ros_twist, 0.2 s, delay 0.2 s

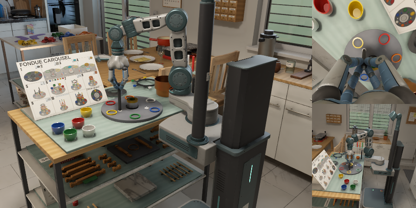R 455 191 167, 0 0 -100, 12 -99 0, 9, tips 0 -14 157, 14 0 158, 0 14 157, -14 0 158. Base. Camera -762 990 673, 70 -60 -39, -65 -76 1

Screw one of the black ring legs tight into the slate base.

twist: {linear: {x: 0.000, y: -0.001, z: -0.002}, angular: {x: 0.01, y: 0.00, z: -1.12}}
gripper: {position: 0.014}
thumb: {thumb_x: 0.000, thumb_y: -0.045, thumb_z: 0.014}
index: {index_x: 0.062, index_y: 0.005, index_z: 0.024}
middle: {middle_x: 0.000, middle_y: 0.052, middle_z: 0.021}
ring: {ring_x: -0.057, ring_y: 0.005, ring_z: 0.023}
cmd_vel: {linear: {x: 0.000, y: 0.000}, angular: {z: 0.00}}
